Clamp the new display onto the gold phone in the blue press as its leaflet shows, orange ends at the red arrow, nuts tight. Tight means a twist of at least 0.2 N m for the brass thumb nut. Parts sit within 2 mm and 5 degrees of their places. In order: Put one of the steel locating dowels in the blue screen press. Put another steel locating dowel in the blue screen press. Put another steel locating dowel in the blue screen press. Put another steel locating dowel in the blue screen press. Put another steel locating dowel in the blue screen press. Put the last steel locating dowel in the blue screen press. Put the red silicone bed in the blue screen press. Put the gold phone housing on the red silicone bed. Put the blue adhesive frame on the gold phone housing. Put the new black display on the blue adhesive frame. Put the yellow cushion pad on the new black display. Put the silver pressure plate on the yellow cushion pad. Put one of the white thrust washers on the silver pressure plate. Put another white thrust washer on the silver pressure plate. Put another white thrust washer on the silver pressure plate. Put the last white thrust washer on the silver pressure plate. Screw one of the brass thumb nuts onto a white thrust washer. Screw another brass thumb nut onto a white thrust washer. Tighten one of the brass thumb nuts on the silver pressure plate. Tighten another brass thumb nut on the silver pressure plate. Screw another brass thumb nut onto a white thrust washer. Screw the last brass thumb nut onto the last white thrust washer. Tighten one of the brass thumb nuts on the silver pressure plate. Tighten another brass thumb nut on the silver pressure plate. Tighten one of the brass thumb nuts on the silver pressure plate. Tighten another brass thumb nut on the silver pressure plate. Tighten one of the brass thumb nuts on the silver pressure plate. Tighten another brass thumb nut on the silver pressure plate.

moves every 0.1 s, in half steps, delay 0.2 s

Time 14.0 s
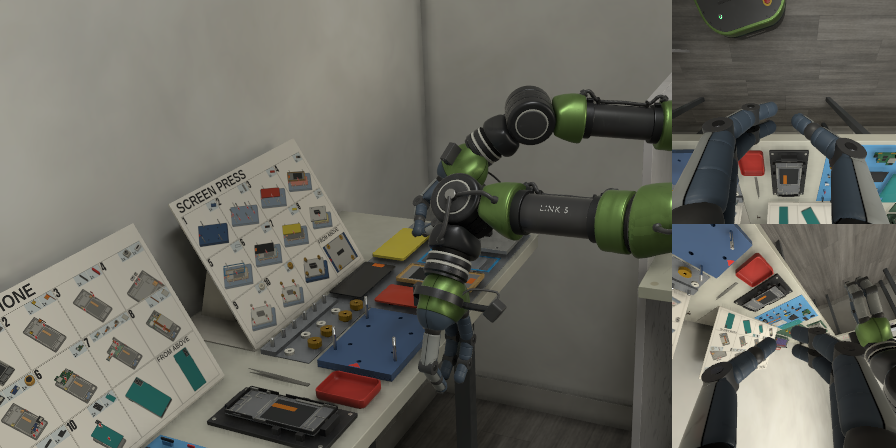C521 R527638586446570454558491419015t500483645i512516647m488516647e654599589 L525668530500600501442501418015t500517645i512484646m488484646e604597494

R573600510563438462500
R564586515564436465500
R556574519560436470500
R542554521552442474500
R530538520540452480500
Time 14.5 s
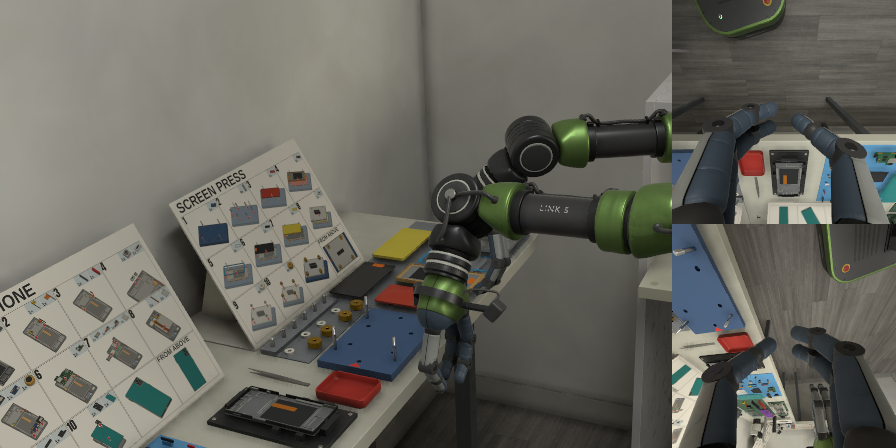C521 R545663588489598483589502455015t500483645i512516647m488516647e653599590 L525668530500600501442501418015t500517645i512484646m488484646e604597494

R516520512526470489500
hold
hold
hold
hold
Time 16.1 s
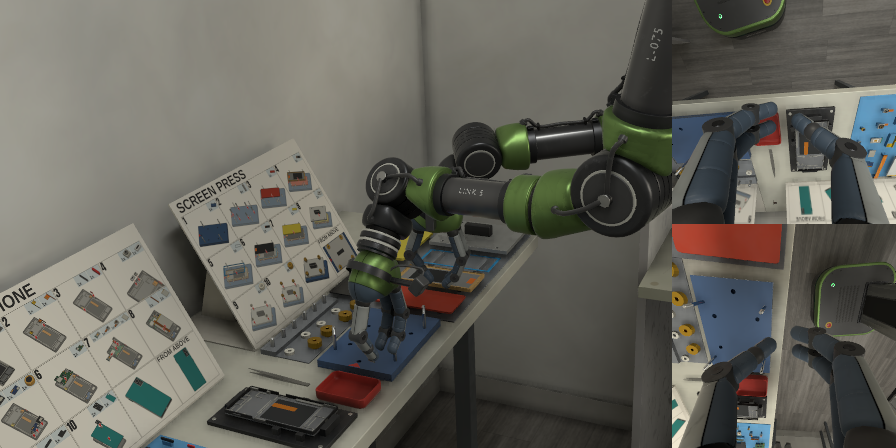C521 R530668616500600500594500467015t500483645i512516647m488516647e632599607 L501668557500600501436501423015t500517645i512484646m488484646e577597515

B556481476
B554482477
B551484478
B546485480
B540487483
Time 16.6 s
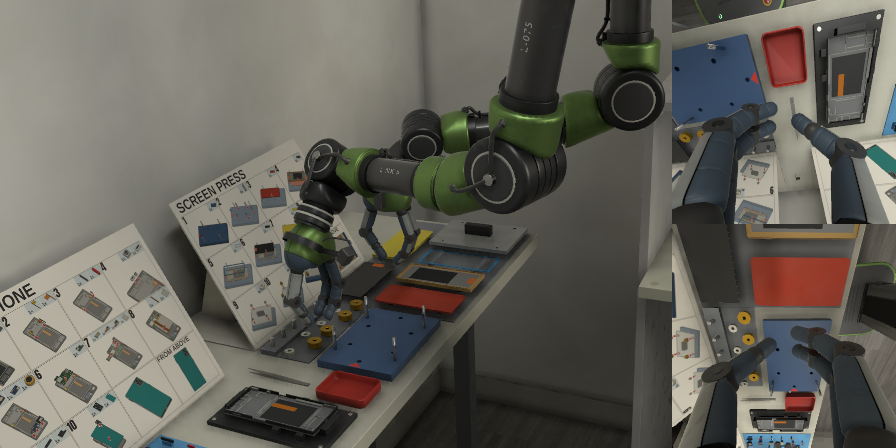C521 R510669648500600500591500458015t500483645i512516647m488516647e610599631 L476668593500600500429501430015t500517645i512484646m488484646e545597545

B534489486
B527491488
B519494492
B510497496
hold
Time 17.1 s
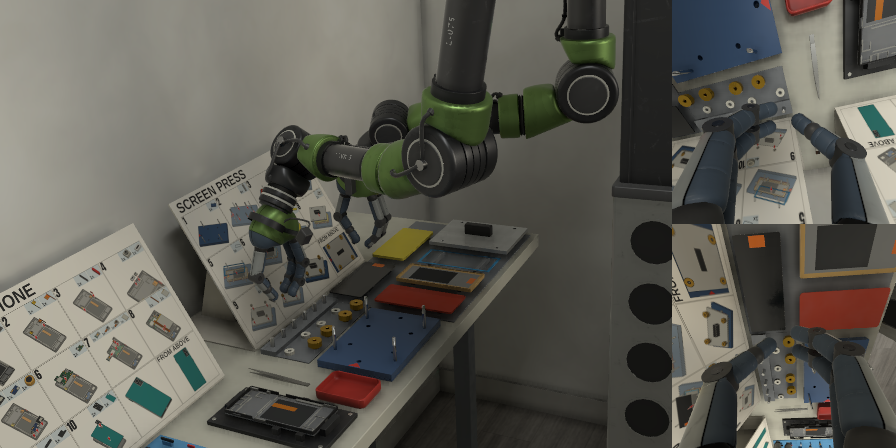C521 R501669667500600500588500453015t500483645i512516647m488516647e601599641 L464668613500600500425501434015t500517645i512484646m488484646e532597558

hold
hold
hold
hold
hold
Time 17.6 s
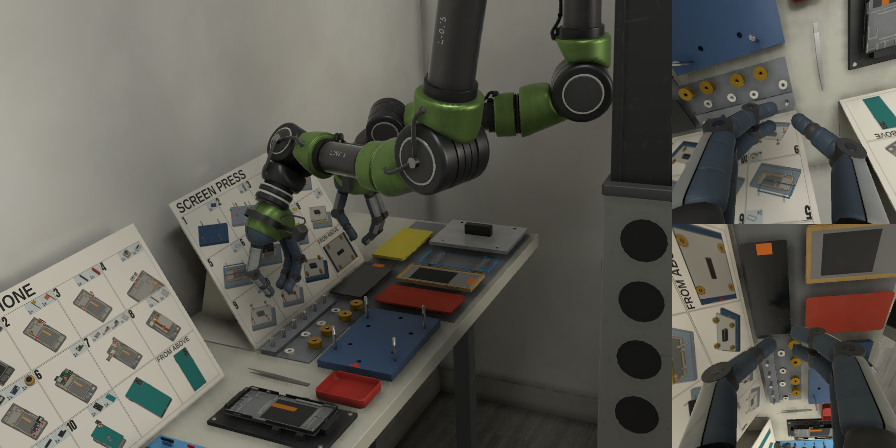C521 R500668668500600500588500453015t500483645i512516647m488516647e600599643 L463667615500600501424501435015t500517645i512484646m488484646e530597561

hold
hold
hold
hold
hold
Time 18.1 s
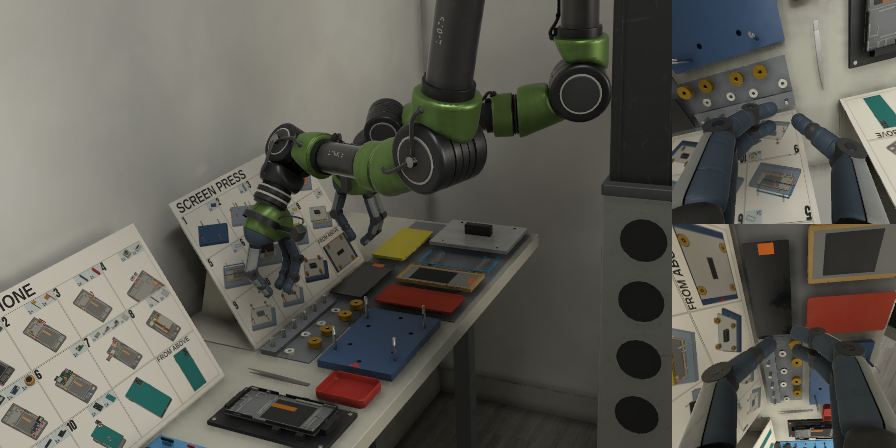C521 R500668669500600500588500453015t500483645i512516647m488516647e599599643 L462668615500600501424501435015t500517645i512484646m488484646e530597561

hold
hold
hold
L492524504
L483550510
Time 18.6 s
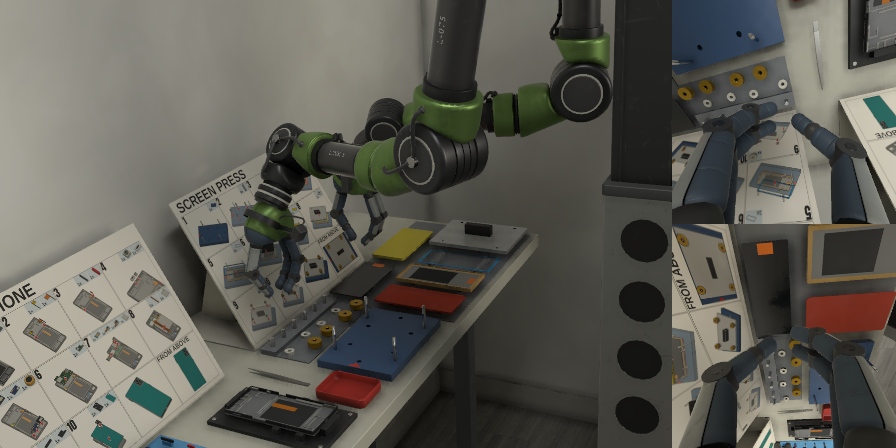C521 R500668669500600500588500453015t500483645i512516647m488516647e599599643 L462668615500600501424501435015t500517645i512484646m488484646e530597561

L474576515
L470586517
L475578514
L484560508
L493538502
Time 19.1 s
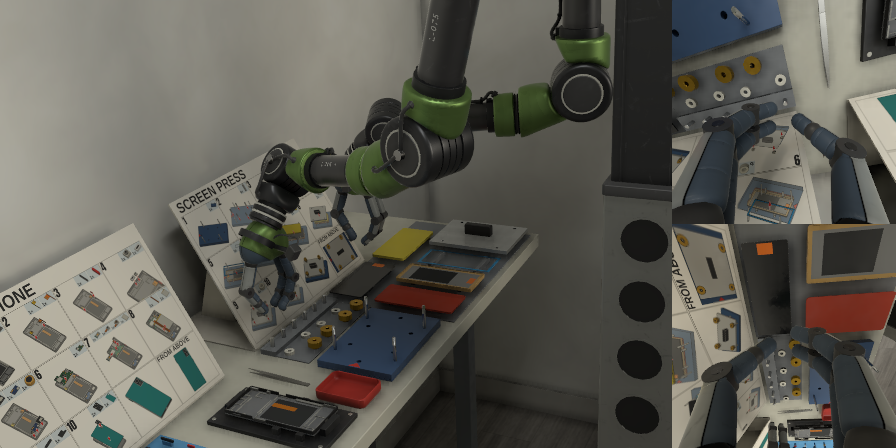C521 R500668669500600500588500453015t500483645i512516647m488516647e599599643 L458681618501600500424501435015t500517645i512484646m488484646e522595569

L499520502
L500510500500498503500
hold
hold
L500500500500500500500
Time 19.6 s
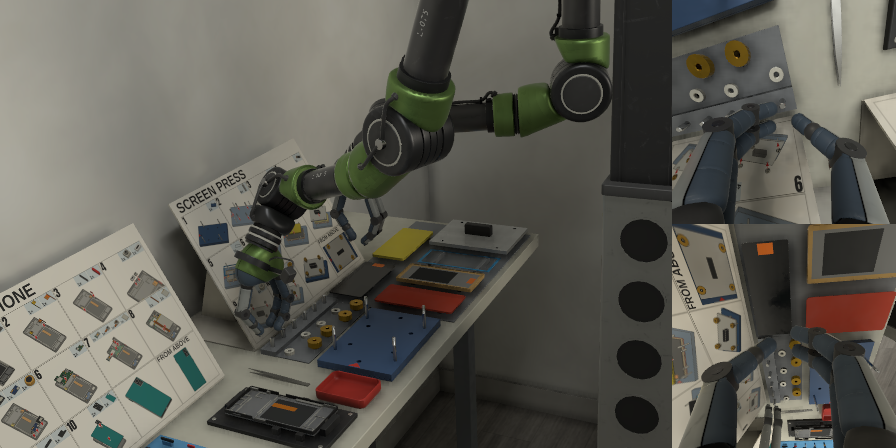C521 R500668669500600500588500453015t500483645i512516647m488516647e599599643 L456688619500600501425500434015t500517645i512484646m488484646e520593572

hold
L501498498
hold
hold
L504512498
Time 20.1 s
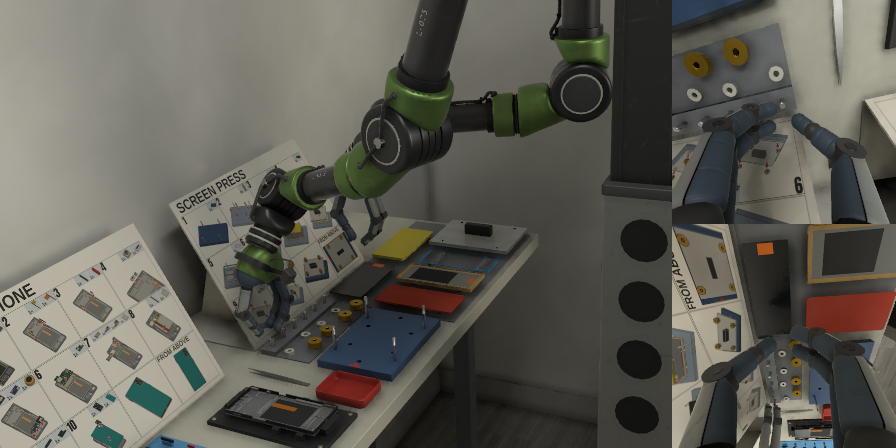C521 R500668669500600500588500453015t500483645i512516647m488516647e599599643 L456688619500600500425500434015t500517645i512484646m488484646e519593573

L504524498
L504528498
L503522500
L502514501
L503510500
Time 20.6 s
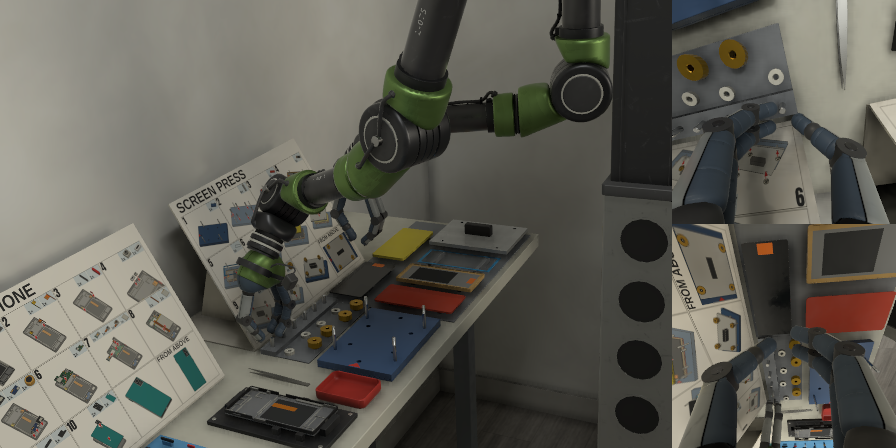C521 R500668669500600500588500453015t500483645i512516647m488516647e599599643 L456691619500600500425500434015t500517645i512484646m488484646e518592574

hold
L501502498
hold
hold
hold
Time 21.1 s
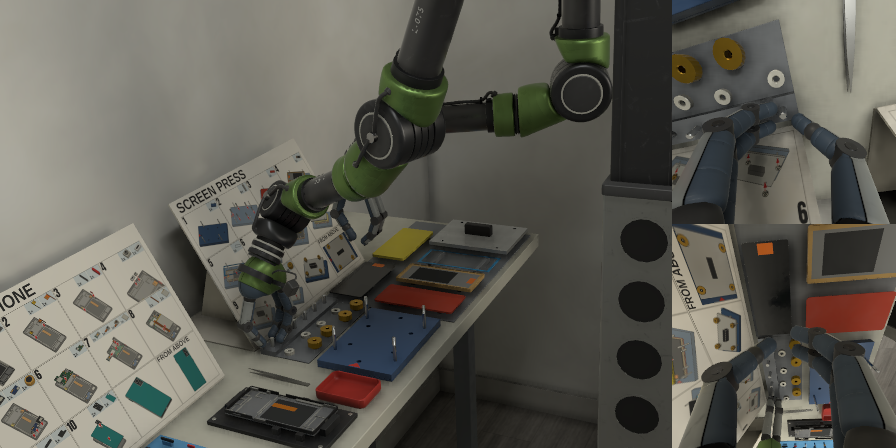C521 R500668669500600500588500453015t500483645i512516647m488516647e599599643 L456694619500600500425500434015t500517645i512484646m488484646e517591575

Lt500496500i500504500m500504500
hold
Lt500496500i500505500m500505500
Lt500496500i500505500m500505500
Lt500496500i500505500m500505500
Lt500496500i500505500m500505500
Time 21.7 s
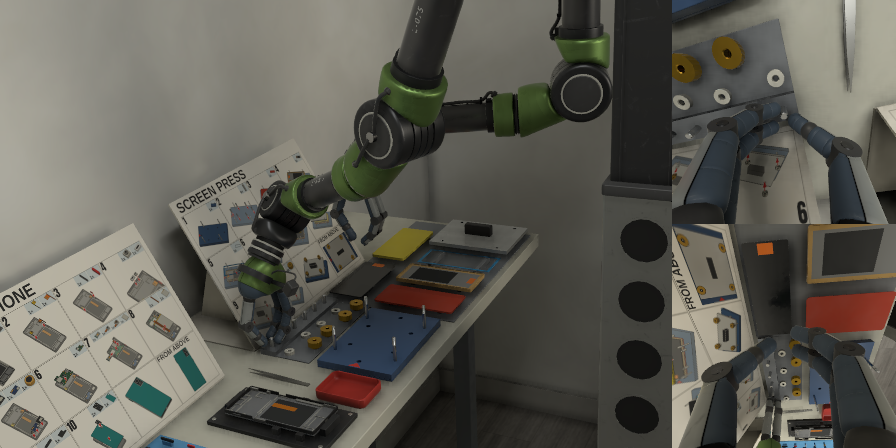C521 R500668669500600500588500453015t500483645i512516647m488516647e599599643 L456694619500600500425500434006t500512645i512489647m488489647e517591575

Lt500496500i500500499m500505500
Lt500499500i500503499m500501500
Lt500496498i500505498m500502499
Lt500498498m500500499
Lt500497499i500506498m500501499
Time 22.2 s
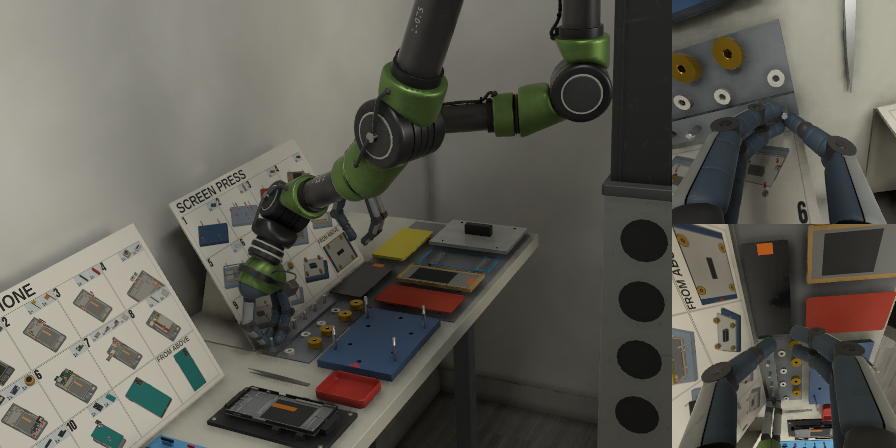C521 R500668669500600500588500453015t500483645i512516647m488516647e599599643 L456694619500600500425500434000t500509646i512490647m488494647e517591575

hold
hold
hold
hold
L502498497
hold
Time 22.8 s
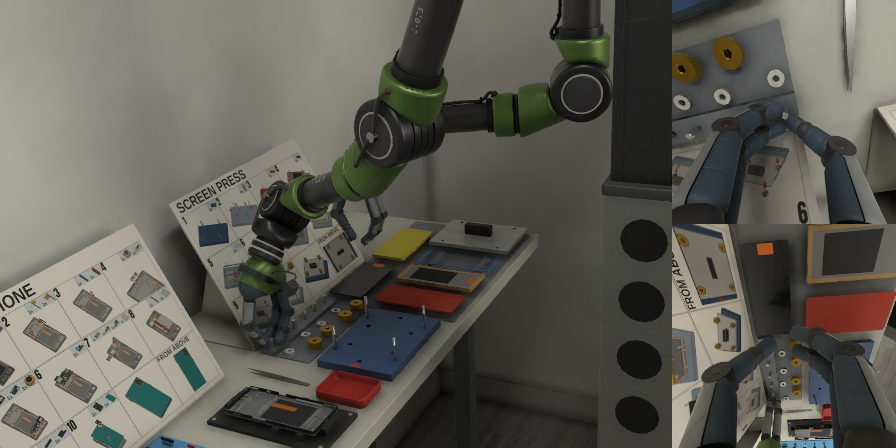C521 R500668669500600500588500453015t500483645i512516647m488516647e599599643 L456694619500600500425500434000t500509645i512490647m488495645e517591575

hold
L501498498
hold
hold
L501484498
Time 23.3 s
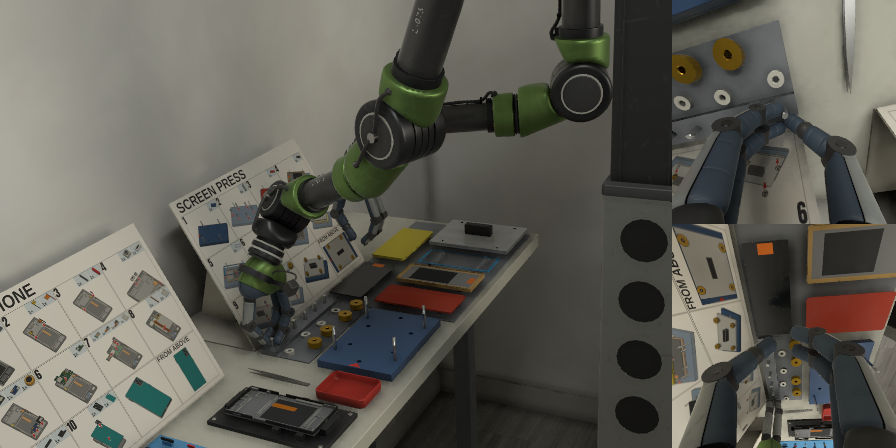C521 R500668669500600500588500453015t500483645i512516647m488516647e599599643 L456694619500600500425500434000t500508645i512490647m488495645e517592575

L502470497
L509448494500504500500
L518434489500510500500
L541432478500522500500
L565440466500532500500
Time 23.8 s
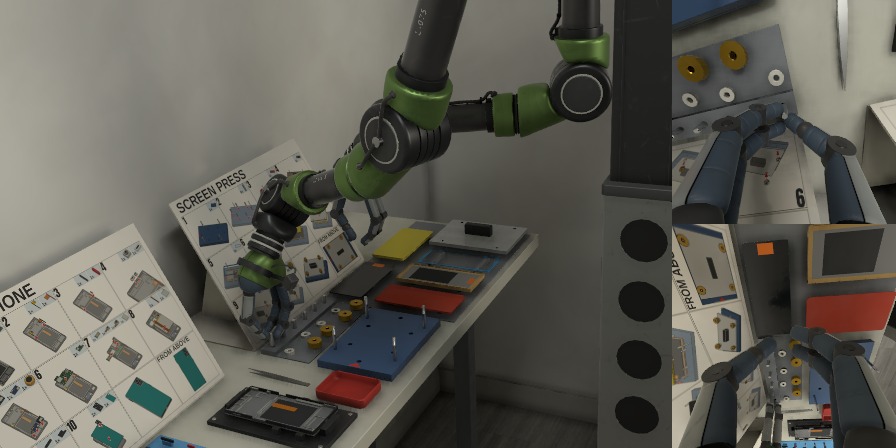C521 R500668669500600500588500453015t500483645i512516647m488516647e599599643 L457688619500600500424500435000t500509645i512491647m488495645e522594570

L581458458500540500500
L588474456500544500500m500501500
L589488454500546500500t500496498i500506498
L588496456500546500500m500502500
L588504456500544500500i500507498
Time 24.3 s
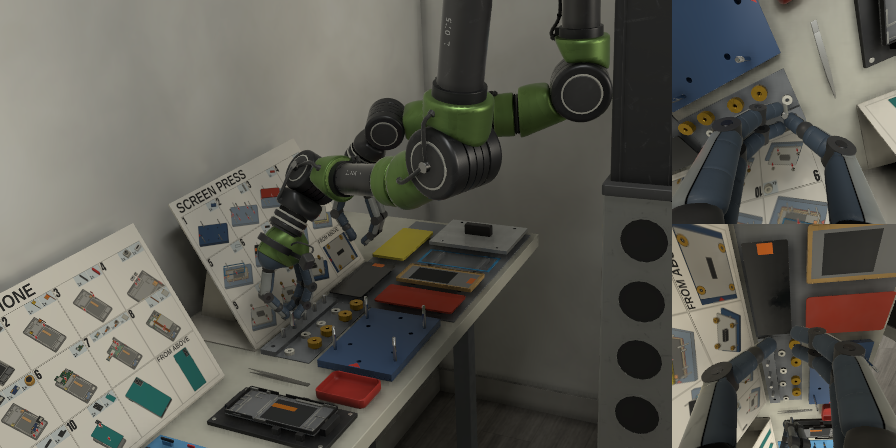C521 R500668669500600500588500453015t500483645i512516647m488516647e599599643 L471678611500600500410500456000t500509645i512491647m488496645e539599551

L587510458500544500500t500497499m500501500
L583524460500542500500t500499500i500505498m500499500
L576538462500538500500i500505498
L556546472501528498500t500498499
L533544482501516498500
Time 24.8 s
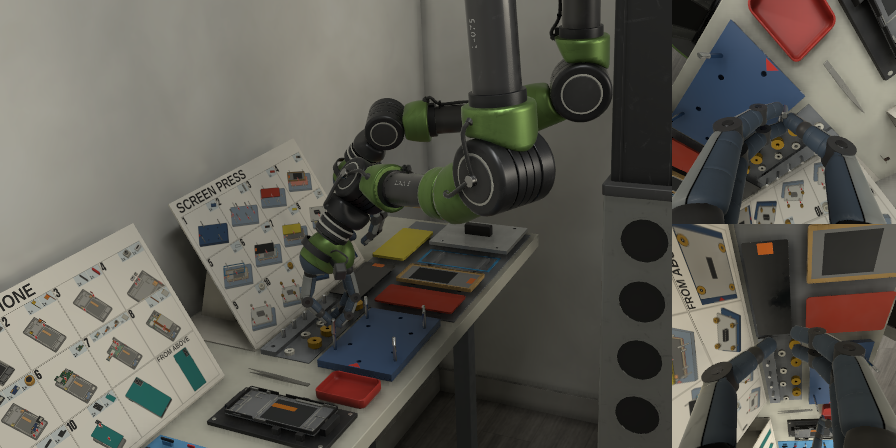C521 R500668669500600500588500453015t500483645i512516647m488516647e599599643 L487679603499600500401499485000t500508645i512491647m488496646e548598536

L515532494
L507520498500504500500
L504510501500502500500
hold
hold
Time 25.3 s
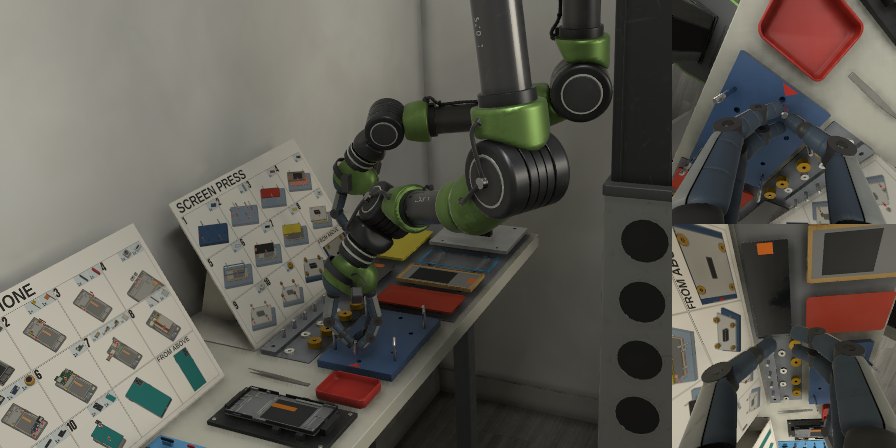C521 R500668669500600500588500453015t500483645i512516647m488516647e599599643 L495688599500600500400500498000t500509645i512491647m488496646e550597531

hold
L502500497
L504502495494500498500
L505504494486500495500
L504504495
L504504498491500496500
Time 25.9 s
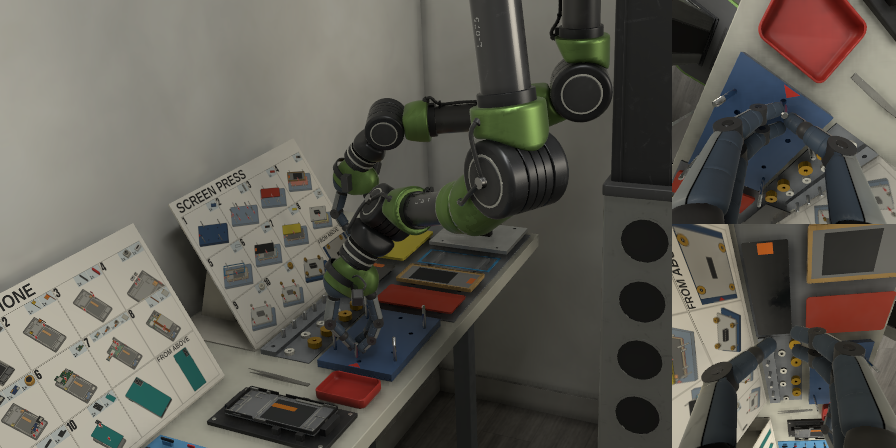C521 R500668669500600500588500453015t500483645i512516647m488516647e599599643 L495689598501600497400501498000t500509645i512491647m488496646e550597532

L504504498
L504504498
L502504497
hold
L501502498
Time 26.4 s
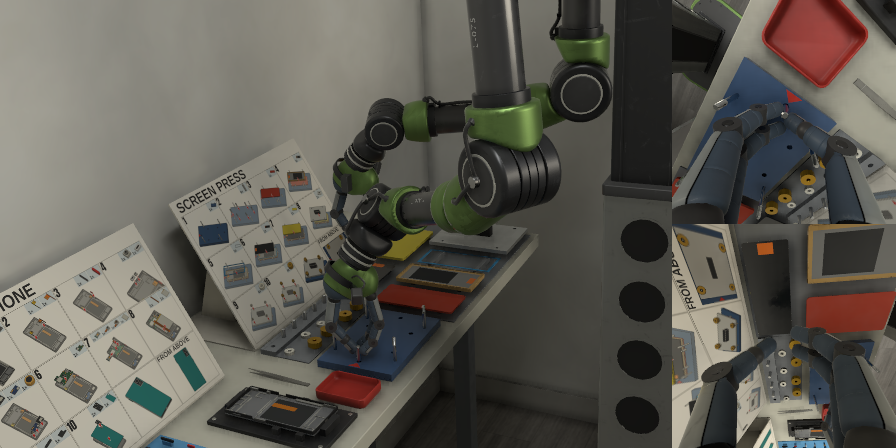C521 R500668669500600500588500453015t500483645i512516647m488516647e599599643 L496690598503600493400503498000t500509645i512491647m488496646e549597533

hold
L500502500
L502502501
L503506500
L503508500
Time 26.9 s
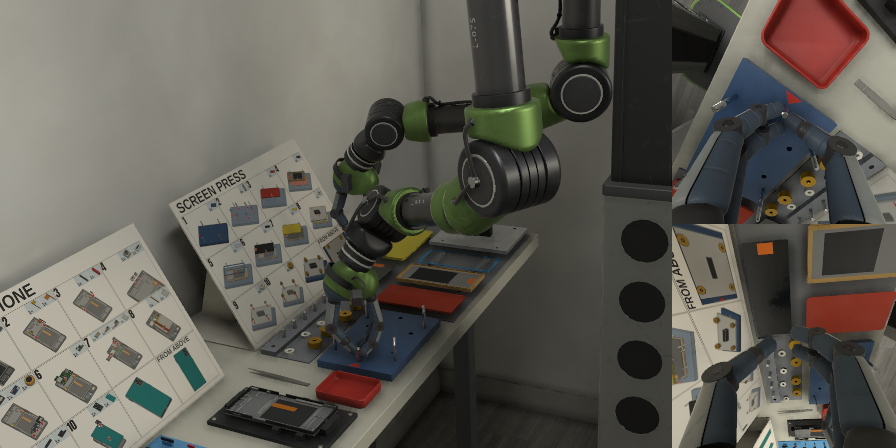C521 R500668669500600500588500453015t500483645i512516647m488516647e599599643 L495690598503600493400503498000t500509645i512491647m488496646e548597534

L501510498
L501510498
L503508500
hold
hold
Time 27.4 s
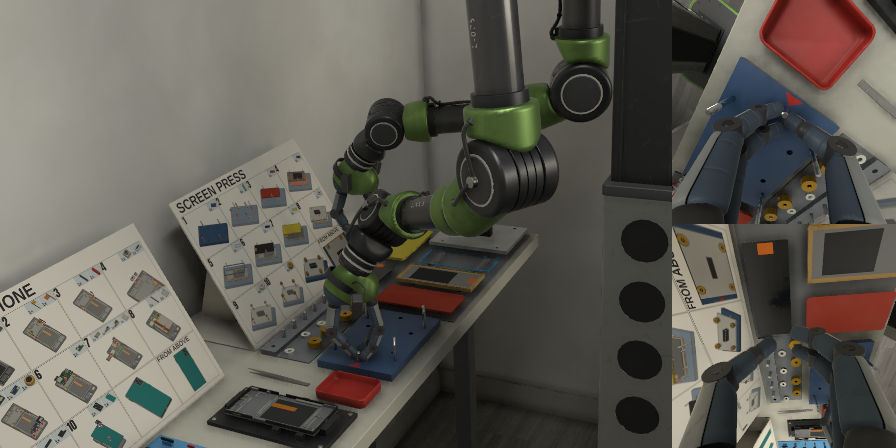C521 R500668669500600500588500453015t500483645i512516647m488516647e599599643 L495692598503600493400503498000t500509645i512491647m488496646e548598534

L501498498
hold
hold
hold
hold
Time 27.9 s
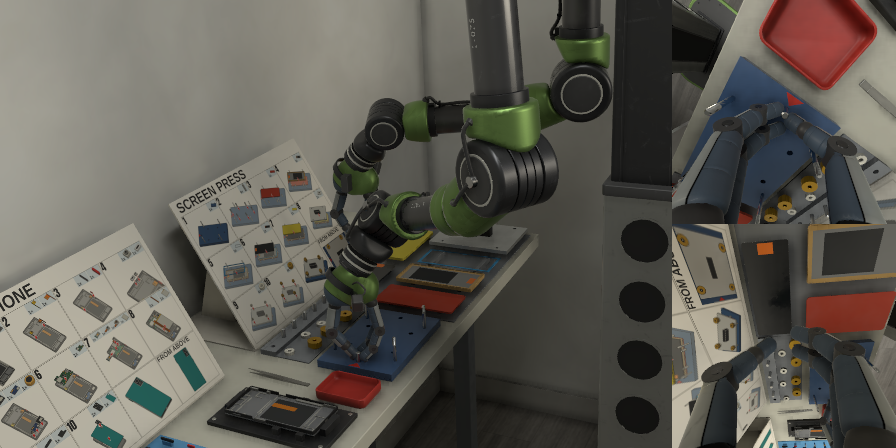C521 R500668669500600500588500453015t500483645i512516647m488516647e599599643 L496692598503600493400503498000t500509645i512491647m488496646e548598535

hold
Lt500498500
Lt500499500i500502499
Lt500500499i500499500
Lt500502500i500498500m500498500
Lt500503500i500497500m500496500
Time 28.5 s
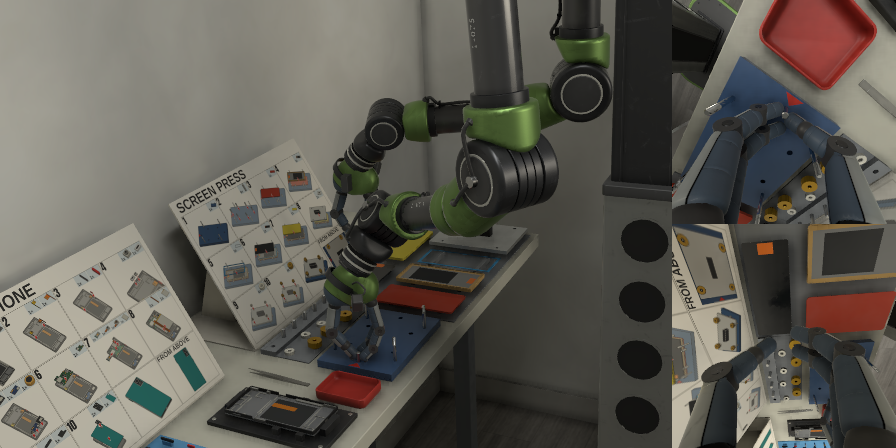C521 R500668669500600500588500453015t500483645i512516647m488516647e599599643 L496692598503600493400503498000t500509645i512490647m488496646e548598535

Lt500504500i500496500m500495500
Lt500506500i500494500m500491501
hold
Li500498499
Lm500497500
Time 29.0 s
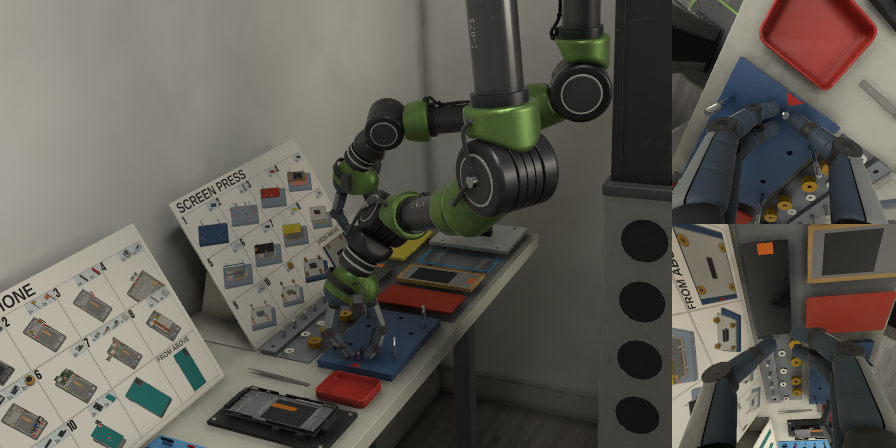C521 R500668669500600500588500453015t500483645i512516647m488516647e599599643 L496692598503600493400503498013t500516645i512484647m488487646e548598535

hold
L501488498
L501474498
L496456505
L488442513502502501500
L464440531503506502500
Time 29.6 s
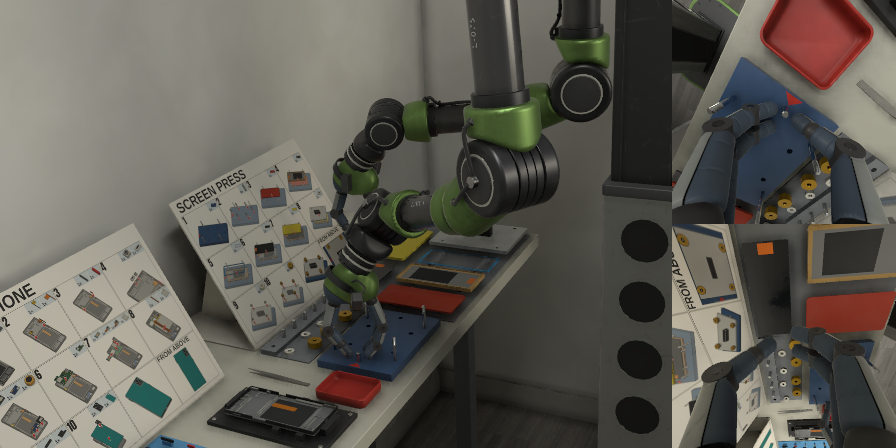C521 R500668669500600500588500453015t500483645i512516647m488516647e599599643 L495691598503600493400503498015t500517645i512484646m488484646e548597534

L439448552503510502500
L417464570504512501500
L406478582506514502500
L403490582506514502500
L404498581506514502500
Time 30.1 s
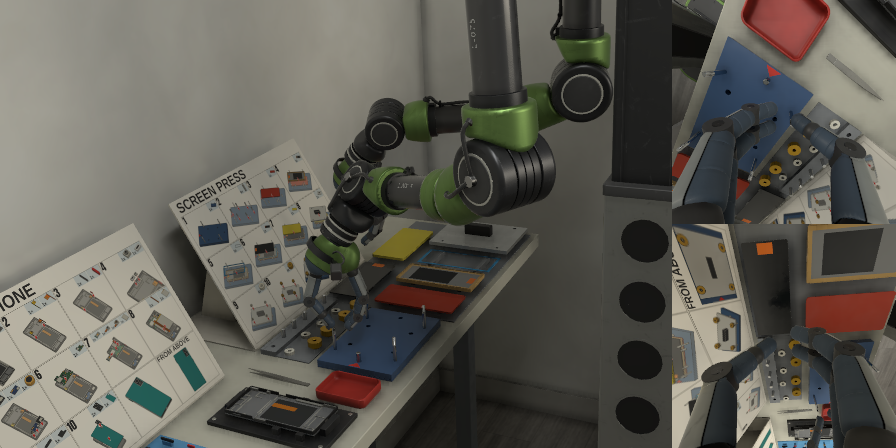C521 R500668669500600500588500453015t500483645i512516647m488516647e599599643 L487680606502600495400502503015t500517645i512484646m488484646e546598539

L412510574506512502500
L424524565505512504500
L444534548505508504500
L466538529503506502500
L483532512
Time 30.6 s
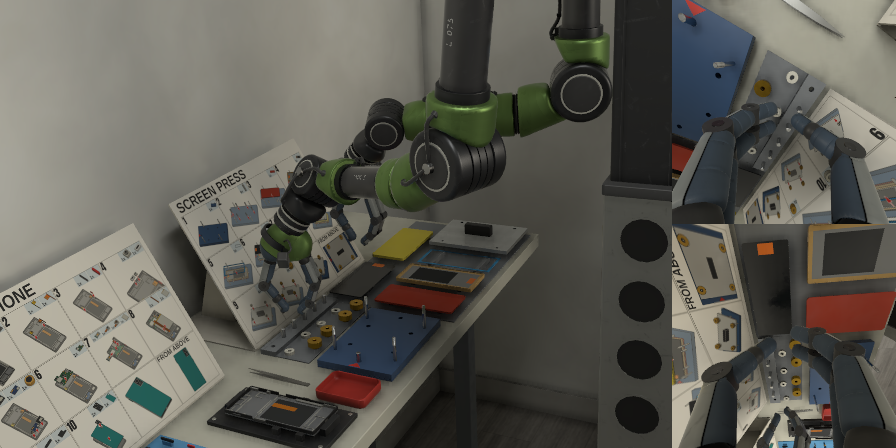C521 R500668669500600500588500453015t500483645i512516647m488516647e599599643 L465682625501600499401501513015t500517645i512484646m488484646e532598560

L494522505
L500512500
L501506498
hold
hold
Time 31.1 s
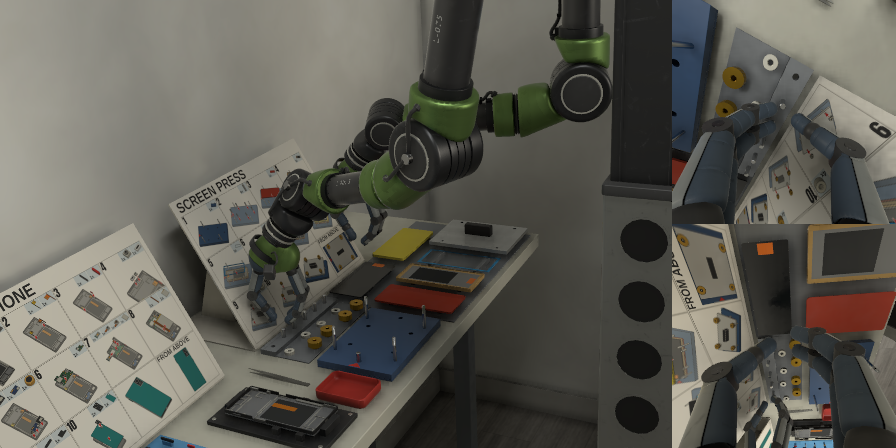C521 R500668669500600500588500453015t500483645i512516647m488516647e599599643 L462687628500600500401500515015t500517645i512484646m488484646e529597563

hold
L501512498
L501524498
L503530500
L503524500
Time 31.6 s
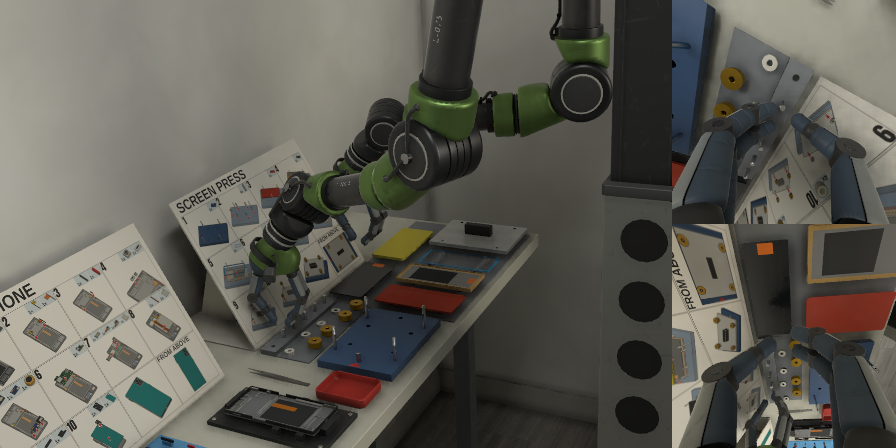C521 R500668669500600500588500453015t500483645i512516647m488516647e599599643 L462690627500600500401500515015t500517645i512484646m488484646e528596564

L503518500
L501512498
L500506500502500501500
hold
L501500498
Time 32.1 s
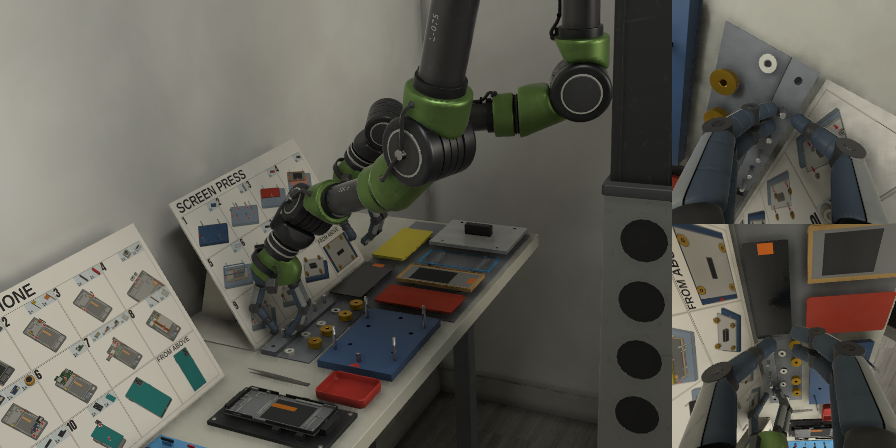C521 R500668669500600500588500453015t500483645i512516647m488516647e599599643 L462694628500600500401500515015t500517645i512484646m488484646e526596566

hold
Lt500496500i500504500m500504500
hold
Lt500496500i500505500m500504500
Lt500495500i500505500m500505500
Li500505500
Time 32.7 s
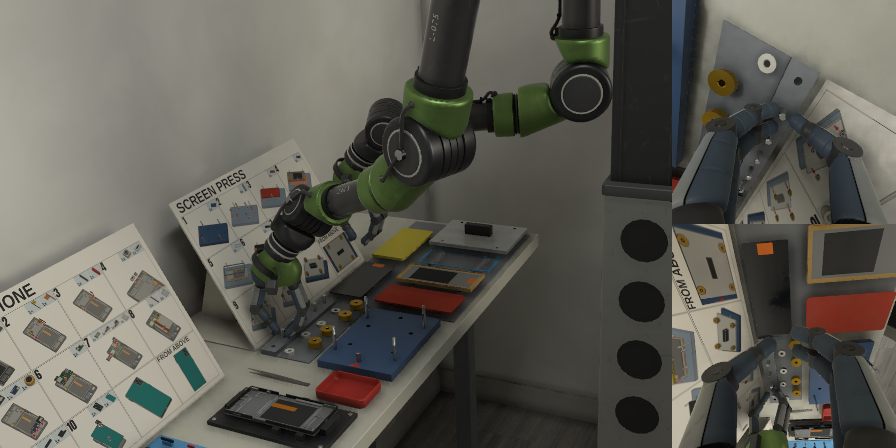C521 R500668669500600500588500453015t500483645i512516647m488516647e599599643 L462694628500600501401500515008t500513645i512488646m488488646e526596566

Lt500495500i500501500m500505500
Lt500498500i500499500m500505500
Li500502500m500501500
Lt500497498i500506498m500501499
Lt500496497i500507497m500502498
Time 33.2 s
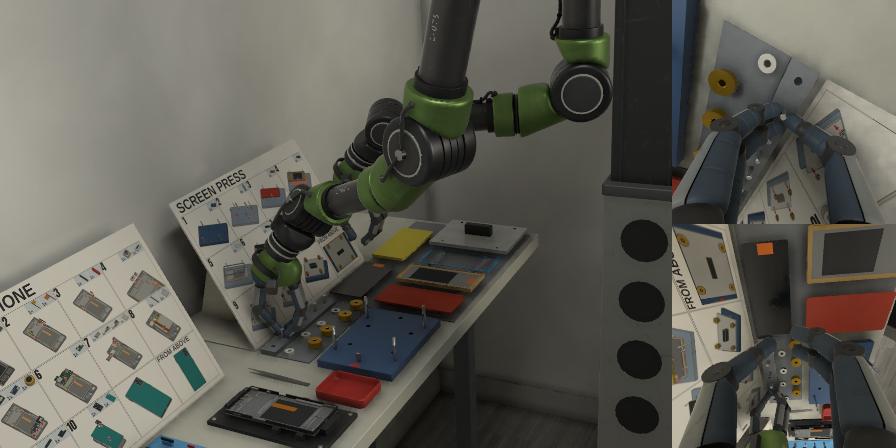C521 R500668669500600500588500453015t500483645i512516647m488516647e599599643 L462694628500600501401500515000t500509646i512489647m488494647e526596566

Lt500495498i500507498
Li500507498
Li500506498
L501492498
L501480498
L514472495
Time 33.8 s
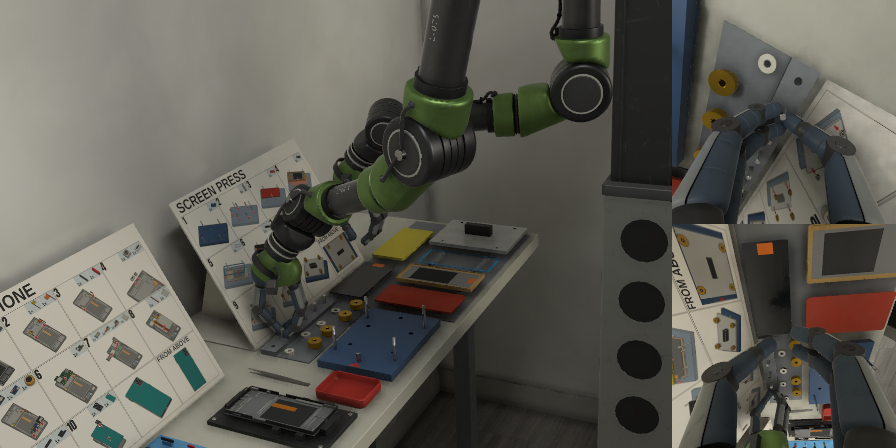C521 R500668669500600500588500453015t500483645i512516647m488516647e599599643 L462694628500600500401500515000t500508645i512490647m488495645e526596566

L538474486
L568482473i500507497
L590488463
L604492458
L612496454
